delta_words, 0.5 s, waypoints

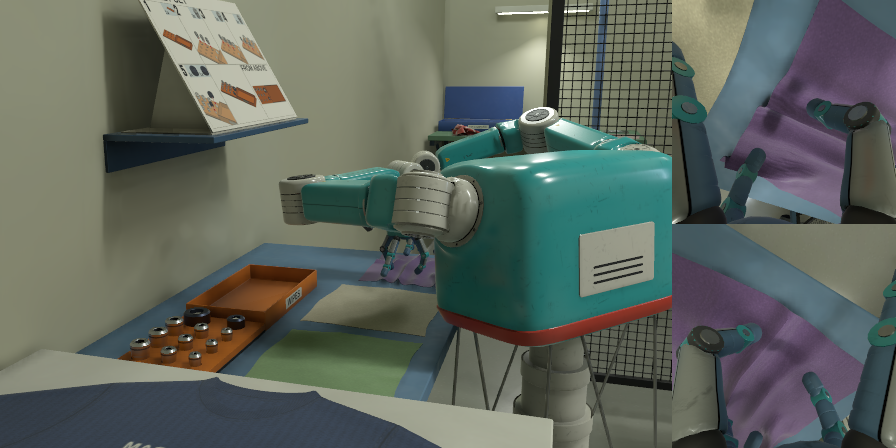R 222 453 1738, 0 100 0, 82 0 -57, 54, tips 0 -34 123, 96 0 109, 0 34 123, -91 0 113. L 155 453 1560, 1 100 0, -83 1 56, 55, tips 0 34 123, 93 0 111, 0 -34 123, -96 0 109. Base. Camera 488, 0 22 98, 100 1 0

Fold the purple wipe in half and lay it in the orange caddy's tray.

R right 1 down 1 near 2 cw 1 open 1t500500500i499500501m500500500r498500498 L right 1 cw 1 open 1t500500500i503500497m500499500r500500500 B500500500
